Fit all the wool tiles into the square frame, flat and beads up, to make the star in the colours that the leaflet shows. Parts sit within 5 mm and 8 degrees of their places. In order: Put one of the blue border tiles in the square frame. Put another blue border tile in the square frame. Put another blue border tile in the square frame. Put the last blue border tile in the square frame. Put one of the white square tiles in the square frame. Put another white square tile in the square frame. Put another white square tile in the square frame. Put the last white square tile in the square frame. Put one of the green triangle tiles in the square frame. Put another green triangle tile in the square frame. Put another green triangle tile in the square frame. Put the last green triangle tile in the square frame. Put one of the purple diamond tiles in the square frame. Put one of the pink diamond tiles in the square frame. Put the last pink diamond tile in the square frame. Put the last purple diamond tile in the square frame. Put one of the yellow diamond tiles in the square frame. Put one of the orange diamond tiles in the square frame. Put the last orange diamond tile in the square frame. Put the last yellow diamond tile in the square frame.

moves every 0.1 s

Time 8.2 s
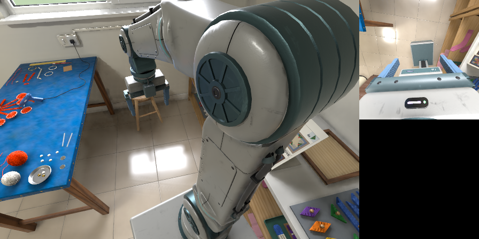C548 R476601352500600499591500542110e518518279

R501500500 B506500460
B507500455
B508500450
B509500445
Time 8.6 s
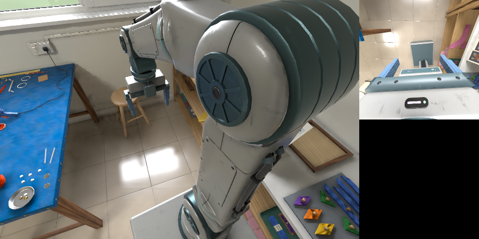C548 R476601352500600499591500542110e518518279

B510499440
B511499436
R501500501 B511499432
B512499428
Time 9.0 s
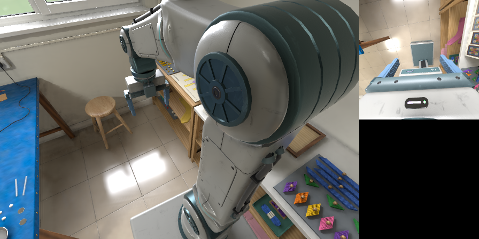C548 R476601352500600499591500542110e519518279

B512499424
B513499421
B513499419
B514499416
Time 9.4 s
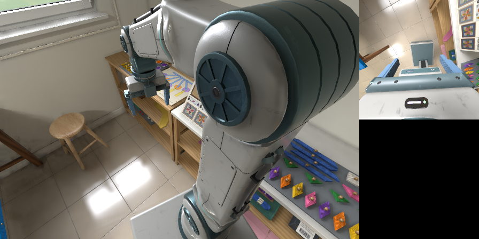C548 R476601352500600499591500542110e518518279

B514499414
B514499412
B514499412
B515499411
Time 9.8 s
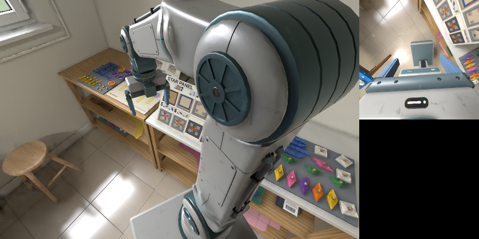C548 R476601352500600499591500542110e518518279

B515498411
B514498410
B514498412
B514498414
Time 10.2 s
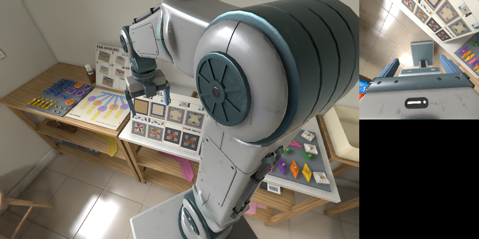C548 R476601352500600499591500542110e518518279

B514498416
B514498418
B513499421
B512499424
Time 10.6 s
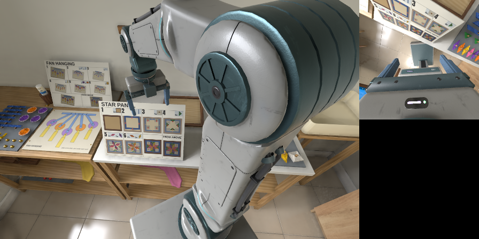C548 R476601352500600499591500542110e518518279

B512499426
B512499429
B511499433
B510499437
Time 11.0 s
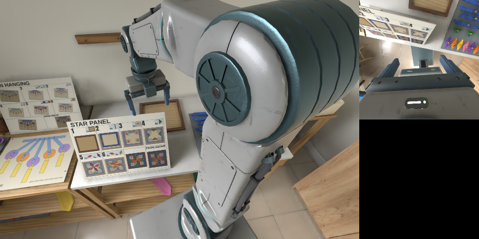C548 R476601352500600499591500542110e519518279

B509499442
B509499447
B508499452
B507499457
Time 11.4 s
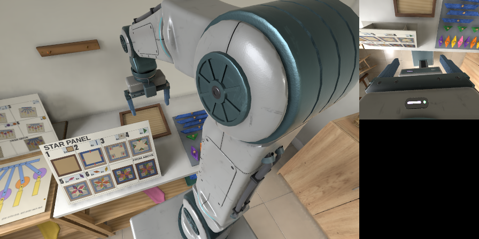C548 R476601352500600499591500542110e518518279

B506499463
R499500499 B505499469
B504499474
B503499480
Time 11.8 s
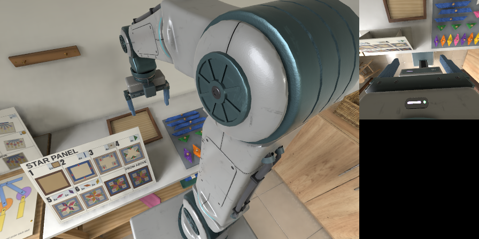C548 R476601352500600499591500542110e518518279

B502499486
B501499492
hold
hold
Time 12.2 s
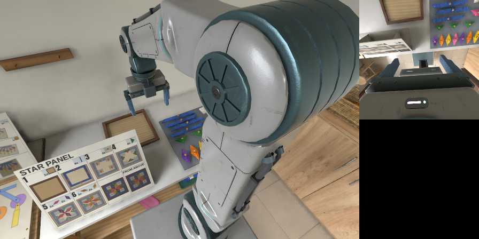C548 R476601352500600499591500542110e518518279

hold
R505506507500500500460 B500500500
R511513514500500500460
R518523524500500500460
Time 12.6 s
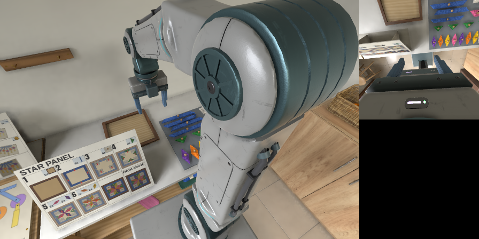C548 R478604355500600499591500542070e518518281

R523529530500500500460
R526534533500500500466
R527536533
R526538533501499500500
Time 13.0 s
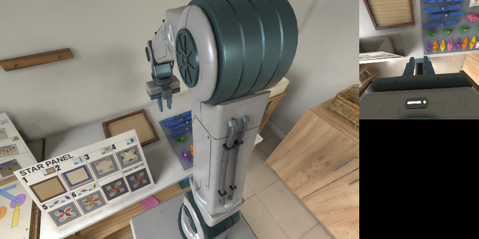C548 R488617368500600499591501542024e513520293

R526539533
R524541531
R523542530
R522543529
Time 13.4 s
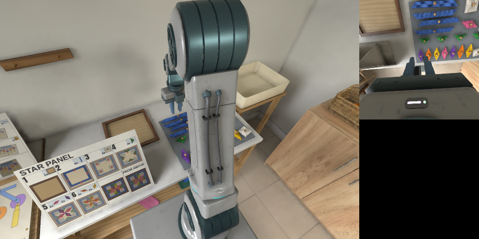C548 R499635381500600499590500543024e510525310

R521545527
R520546525
R518548523
R516549521
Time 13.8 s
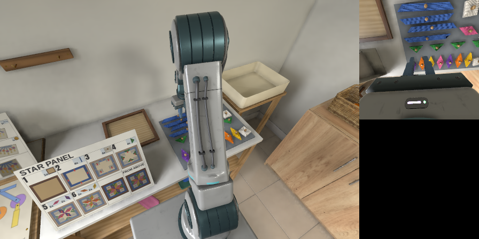C548 R507654391500600499590500543024e509534329

R514551519
R512552517
R510552513
R507544509
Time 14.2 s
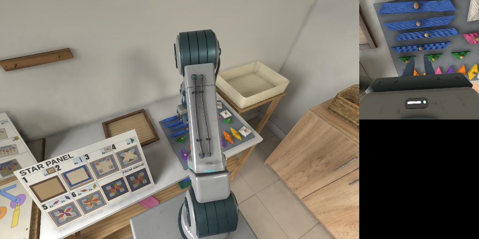C548 R513676398500600499590500543024e511548345

R504533506
R502522503
R501514501
R500506500
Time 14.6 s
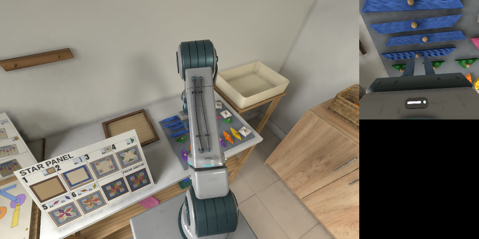C548 R514687400500600499590500543024e512555351

hold
hold
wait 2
R497503500500499500500
R495506501
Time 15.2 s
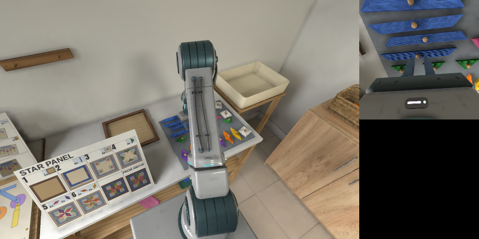C548 R514688400500600500590500543024e511556352

R496509501
R499510500
R500509499
R500507500
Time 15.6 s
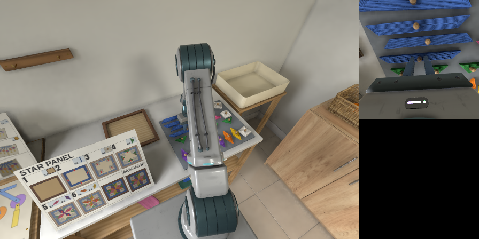C548 R513692400500600500590500544024e511558354

R500505500
hold
hold
hold
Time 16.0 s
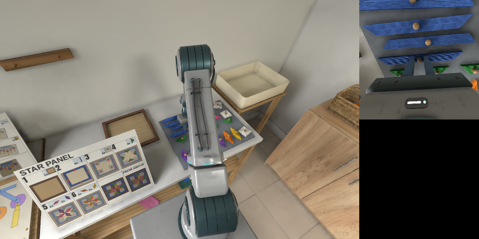C548 R513693400500600500590500544024e511559354

R500500500500500501476
hold
hold
hold
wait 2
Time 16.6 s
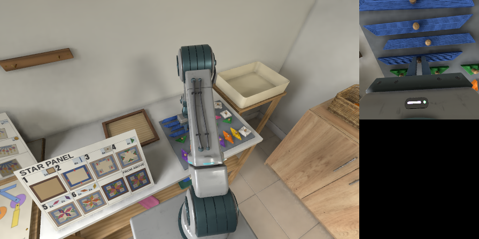C548 R513693400500600500590500544012e512559354

R500492500
R498484500
R491479501500504500500
R483480503500508500500
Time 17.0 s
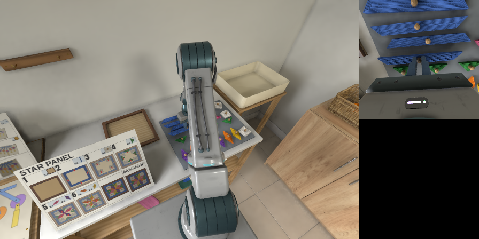C548 R511688400499600500591501542012e510556352

R476485504500513499500
R474490504500517500500
R473495504500519500500
R475497504500519500500
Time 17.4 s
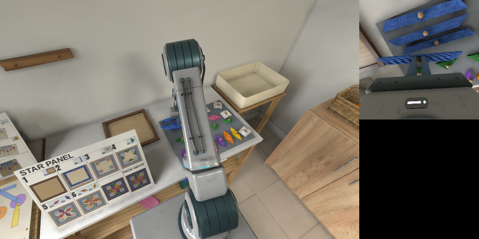C548 R501683402500600500598500520012e501554349

R474498504500519500500
R474498504500519500500
R474499505500519500500
R473500504500519501500
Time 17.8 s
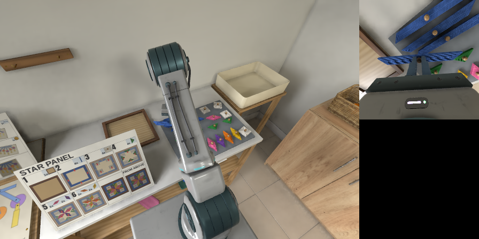C548 R490682404500600500600500492012e491556347

R473500504500520501500
R474499504500520500500
R474499504500519500500
R474500504500519500500
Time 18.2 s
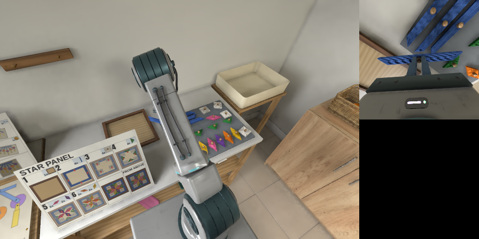C548 R479682406500600500593500464012e483559345

R474500504500519500500
R474500505500519500500
R474501504500519501500
R474501504500519501500
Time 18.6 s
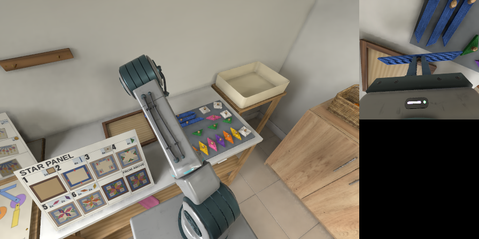C548 R468682408500600500579500439012e474563343

R475501504500519500500
R473501504500519500500
R474502504500519500500
R475502504500519500500
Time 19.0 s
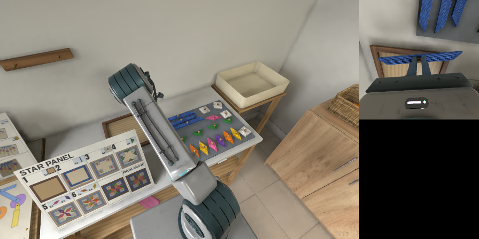C548 R457683410500600500559500419012e466569342

R478503504500514500500
R481505503500509501500
R489508502500505501500
R495509501
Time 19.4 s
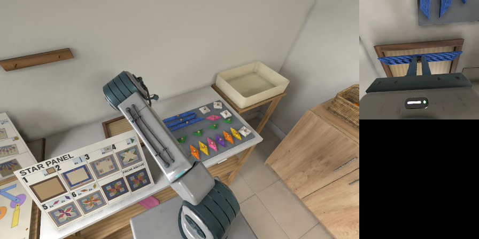C548 R449685411500600500545500411012e462574341

hold
R500501500
hold
hold
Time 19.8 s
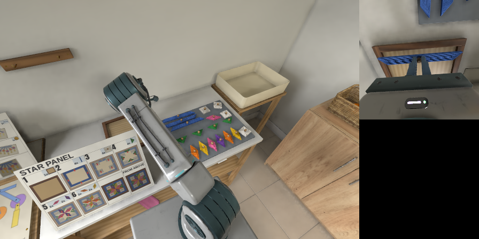C548 R449686411499600500545500411012e462575342

hold
R503506502
R505512503
R504514503
R502511501500500499500
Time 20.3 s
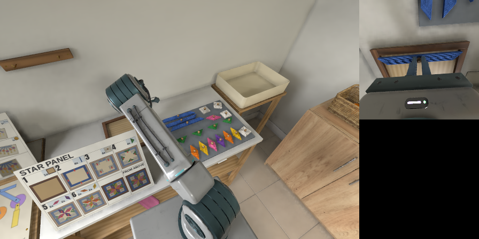C548 R450690412499600500546500411012e462578343

R501508500
R502506501
R502505501
R501504500
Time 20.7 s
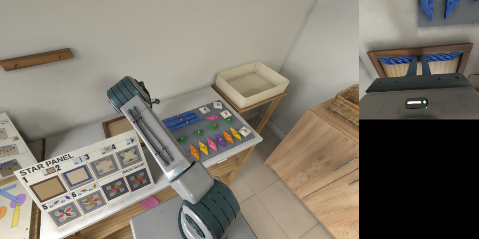C548 R450693412500600500546500411012e462580344

hold
hold
R501500500500500500513
hold
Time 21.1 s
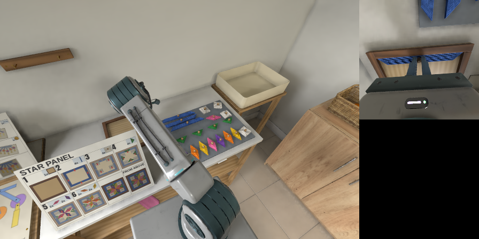C548 R451693412500600500546500411023e462580344

R500500500
R499500500
hold
hold
hold
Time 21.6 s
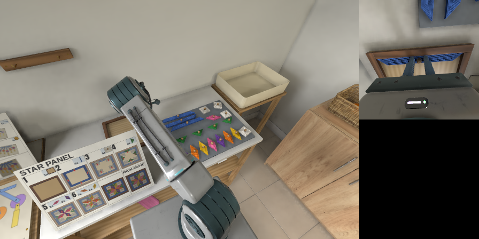C548 R450694412500600500546500411025e462580344

R500492500
R502484500500499500500
R510481500500495500500
R519484500500491500500e509484499
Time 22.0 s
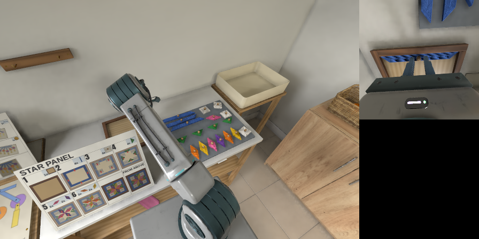C548 R452688412500600500548500412025e463576344

R524488501500487500500e512485501
R526492501500483500500
R526496501500481500500
R525497501500481500500
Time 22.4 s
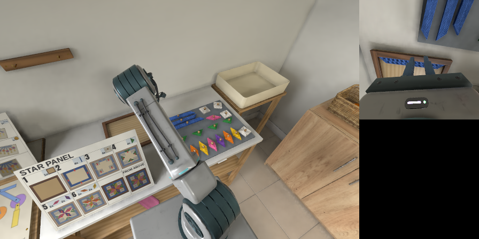C548 R462685413500600500567500426025e470570345

R525498500500481499500
R525498500500481500500
R526499501500481500500
R526499501500481500500
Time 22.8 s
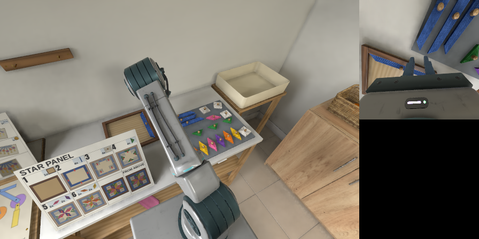C548 R473684413500600500585500447025e477566348

R525500500500481500500
R525500500500481499500
R526500501500481499500
R526499501500481500500
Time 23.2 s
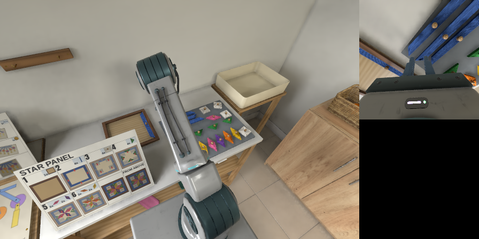C548 R484684413501600500596499473025e486564350

R526500500500482500500
R525500500500482500500
R525500501500481500500
R526500501500481500500
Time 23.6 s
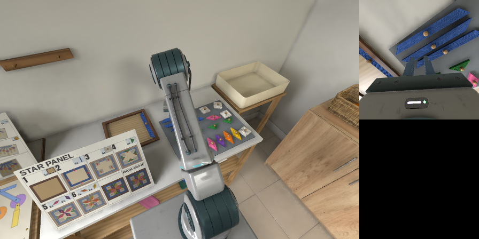C548 R495684413500600500600500501025e495561352

R526500501500481500500
R525501500500481500500
R525501500500481499500
R525502501500482499500
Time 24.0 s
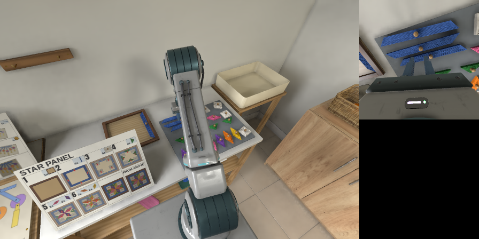C548 R505685413501600500596500529025e504560354

R523502501500486500500
R518504500500491500500
R511506500500495500500
R504508500
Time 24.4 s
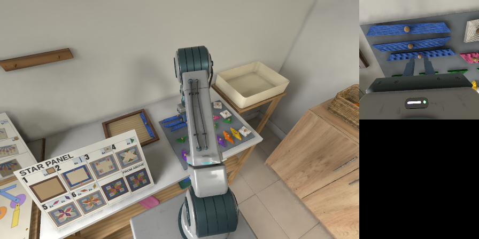C548 R513686413501600500590500543025e510561356

R502505500
hold
hold
R500500500
